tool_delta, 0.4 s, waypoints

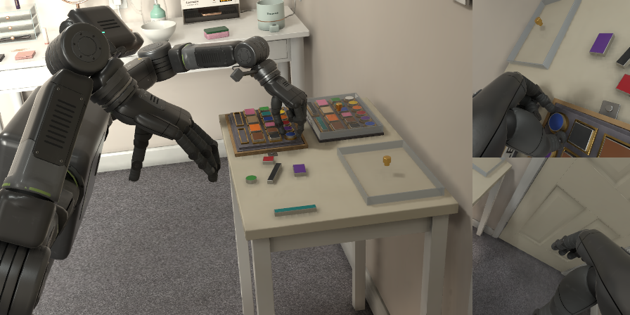R -130 421 836, 0 100 0, 100 0 2, 96, tips 15 -12 123, 21 106 124, 4 106 125, -13 107 122, -28 104 102. L 84 647 1459, 2 100 -2, -83 3 55, 18, tips 15 -24 125, 15 -70 126, 6 -44 71, -10 -40 64, -21 -40 57. Base. Camera 684, -4 44 90, 100 8 0

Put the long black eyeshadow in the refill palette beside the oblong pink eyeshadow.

R500500500 L505499486500500499501t500500500i500500500m500500501r500500501l500501501 B500500500
